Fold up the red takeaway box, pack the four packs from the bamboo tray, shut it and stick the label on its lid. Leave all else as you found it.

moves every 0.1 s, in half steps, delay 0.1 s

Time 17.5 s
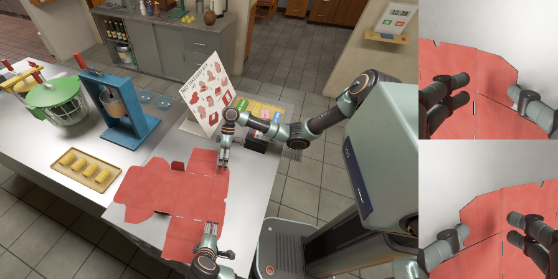C550 R511693374488579440487439422041t500470646i512528647m488528647e594666393 L497693299510579560485561422041t500530645i512472646m488472646e566667249

R501474492 L501472507t500501501
R500464489498500499500 L503462510t500499500
R499456480t500502499 L506456518t500497500
R497454471t500504499 L508456527t500495500
R494458461t500507499 L509458536t500494500
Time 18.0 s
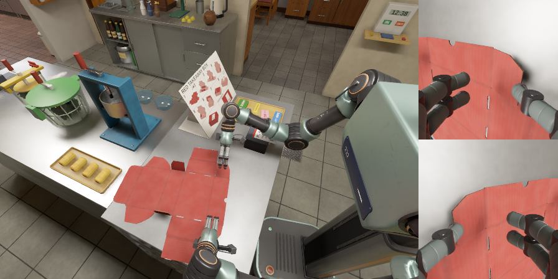C550 R511685371489579440486439422048t500463647i512528647m488528647e592666392 L498685302510579560485561422046t500535646i512472646m488472646e565666250

R494466463t500509499 L509466536t500492499
R502482505t500510499 L500484494t500492499
R511498552t500508499 L491498444t500495499
R511500552t500502500 L491498444t500499500
R507496520t500499500 Lt500502500
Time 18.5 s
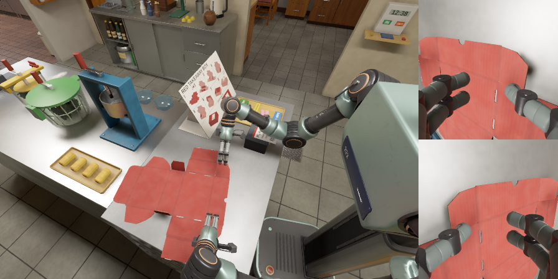C550 R511680374489579440486439422038t500473645i512528647m488528647e589664393 L497680299511579560486561422038t500527645i512472646m488472646e562665250

hold
R502498501t500498500
hold
hold
R506544511 L501544487
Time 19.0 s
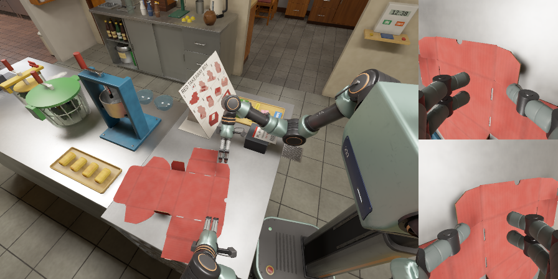C550 R511679375489579439486438422040t500471645i512528647m488528647e590664396 L497679299511579561486562423040t500529645i512472646m488472646e562664247

R509582519500502500500 L499580480
R506562502 L502562494
R498514480 L504514517
R495482470 L506482526
R498468473 L506468526
